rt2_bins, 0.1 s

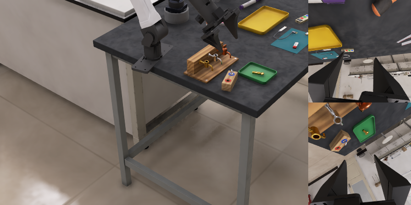R 351 -300 128, 71 0 -70, 33 88 33, 69. L 324 312 131, 53 -14 -83, 49 86 17, 75. Camera 914 -1673 986, -43 68 -59, 87 50 -5

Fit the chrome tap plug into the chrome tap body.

0 127 127 125 128 132 125 28 128 128 128 128 128 128 0
